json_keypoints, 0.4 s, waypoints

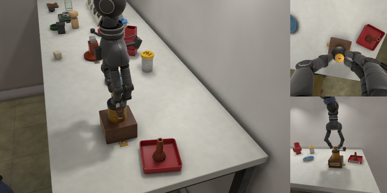R 680 -480 156, 0 0 -100, -7 -100 0, 34, tips 0 -28 176, 15 28 178, -15 28 178. Base. Camera 408 -1071 618, 43 68 -59, 85 -53 2
{"arm": {"points": [679.8, -479.8, 275.6, 681.8, -453.1, 155.6, 678.0, -506.6, 155.6], "thumb": [0.0, -28.4, 176.3], "index": [15.2, 27.6, 178.4], "middle": [-15.2, 27.7, 178.0]}, "base": [0.0, 0.0, 0.000]}

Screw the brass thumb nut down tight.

{"arm": {"points": [679.5, -479.5, 275.8, 680.7, -466.4, 155.8, 678.7, -492.6, 155.8], "thumb": [0.0, -19.3, 175.5], "index": [15.2, 18.3, 177.5], "middle": [-15.2, 18.2, 177.3]}}
